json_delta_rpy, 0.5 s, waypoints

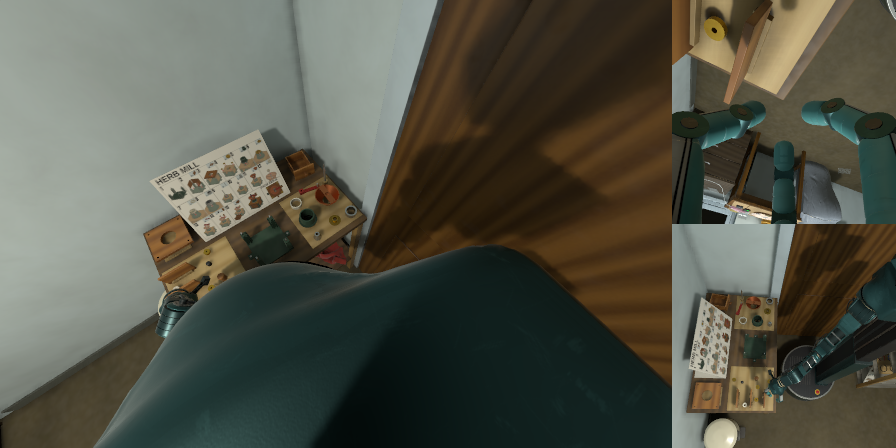R 373 322 928, -1 34 -94, -100 -2 0, 35, tips 0 -26 153, 22 13 152, -22 13 152. Base. Camera 82 -35 1686, 38 -25 -89, -55 -84 0

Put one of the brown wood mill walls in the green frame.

{"arm": {"position": {"x": 0.7, "y": 0.9, "z": -0.1}, "rotation": {"roll": 0.0, "pitch": -0.2, "yaw": 0.5}, "thumb": {"thumb_x": 0.0, "thumb_y": 0.1, "thumb_z": 0.0}, "index": {"index_x": 0.2, "index_y": 0.4, "index_z": 0.1}, "middle": {"middle_x": -0.2, "middle_y": 0.4, "middle_z": 0.1}}, "base": {"forward": 64.7, "left": 1.3, "turn_left": 2.4}}
